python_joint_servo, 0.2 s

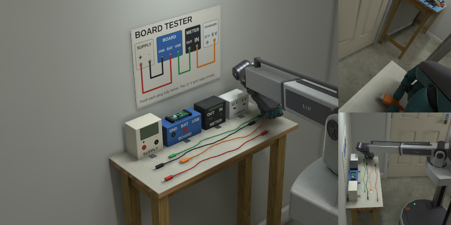R joints 24 79 274 -26 -104 152, 630 -370 10, 7 -18 -98, -99 -12 -5, 0, tips 18 36 104, 19 59 104, 7 32 73, -8 29 66, -17 31 58. Torso joints 699. Base. Camera -550 1185 1041, 67 -58 -46, -67 -74 -4
arm.servo_j([0.425, 1.385, 0.274, -0.447, -1.816, 2.647])
arm.gripper.move(0.000)
arm.move_thumb(0.018, 0.036, 0.104)
arm.move_index(0.019, 0.059, 0.104)
arm.move_middle(0.007, 0.032, 0.073)
arm.move_ring(-0.008, 0.029, 0.066)
arm.move_little(-0.017, 0.031, 0.058)
torso.move(0.699)
base.move(0.000, 0.000, 0.000)

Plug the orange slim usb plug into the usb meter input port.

arm.servo_j([0.399, 1.383, 0.256, -0.493, -1.743, 2.548])
arm.move_thumb(0.018, 0.037, 0.103)
arm.move_index(0.020, 0.056, 0.103)
arm.move_middle(0.007, 0.033, 0.075)
arm.move_little(-0.017, 0.031, 0.062)
